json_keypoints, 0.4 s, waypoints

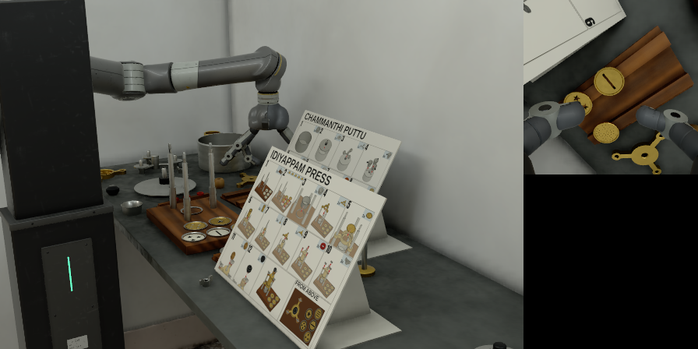R 39 -629 887, 0 0 -100, 62 79 0, 52, tips 0 -39 161, 30 124 157, 0 37 163, -30 123 159. Base. Camera -1656 331 1437, 84 -46 -29, -49 -87 -3
{"arm": {"points": [39.1, -629.3, 1007.2, 17.1, -657.4, 887.1, 61.6, -600.8, 887.2], "thumb": [0.0, -38.7, 161.0], "index": [30.3, 124.4, 156.7], "middle": [0.0, 36.7, 163.3], "ring": [-30.3, 122.6, 158.9]}, "base": [0.0, 0.0, 0.000]}

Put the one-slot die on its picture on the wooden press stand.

{"arm": {"points": [38.8, -628.8, 921.5, 15.9, -657.2, 801.6, 60.3, -600.4, 801.3], "thumb": [0.0, -39.1, 160.3], "index": [30.3, 123.7, 157.5], "middle": [0.0, 37.1, 163.2], "ring": [-30.3, 126.1, 155.5]}}
